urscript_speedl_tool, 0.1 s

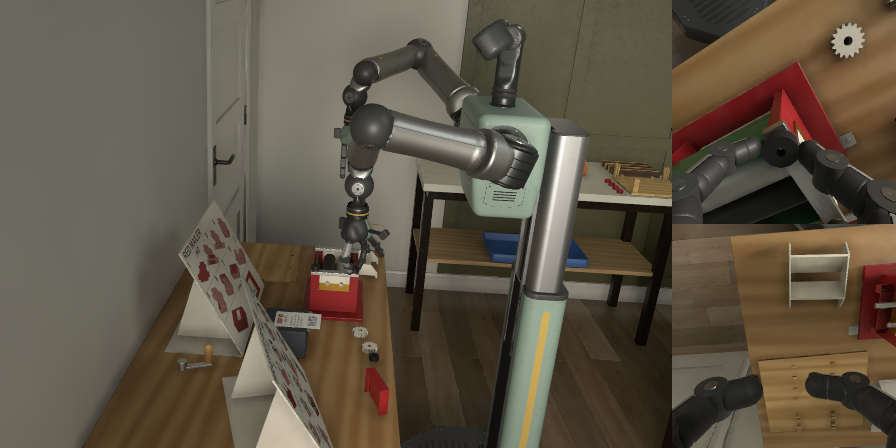R 78 600 2093, 0 100 0, -3 0 -100, 27, tips 0 -23 129, 23 102 129, 0 21 130, -23 102 129. L 92 762 1708, 1 100 0, -58 1 -81, 24, tips 0 18 143, 23 -103 129, 0 -24 146, -23 -102 129. Base. Camera 909, 2 35 94, 100 -6 0

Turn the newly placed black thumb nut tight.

speedl(in_tool([0.000, 0.000, 0.000, 0.00, 0.00, 0.00]), a=5) # right
rq_move(201) # right
set_thumb([0.000, 0.000, 0.000]) # right
set_index([0.000, 0.000, 0.000]) # right
set_middle([0.000, 0.000, 0.000]) # right
set_ring([0.000, 0.000, 0.000]) # right
speedl(in_tool([0.000, 0.000, 0.000, -0.02, 0.00, 0.08]), a=5) # left
rq_move(209) # left
set_thumb([0.000, 0.036, 0.018]) # left
set_index([0.000, 0.000, 0.000]) # left
set_middle([0.000, 0.021, 0.001]) # left
set_ring([0.000, 0.000, 0.000]) # left
set_base([0.000, 0.000, 0.00])
